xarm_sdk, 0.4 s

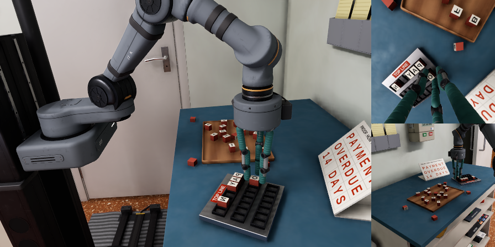R 583 -169 43, 0 1 -100, 47 88 1, 26. Base. Camera 457 -711 424, -6 92 -39, 100 2 -9
arm.set_servo_cartesian([582.7, -169.4, 42.6, 179.7, -0.1, 152.2])
arm.set_gripper_position(170)
base.move(0.0, 0.0, 0.0)

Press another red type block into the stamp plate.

arm.set_servo_cartesian([582.8, -169.5, 29.3, 179.7, -0.1, 152.2])
arm.set_gripper_position(0)
base.move(0.0, 0.1, 0.0)
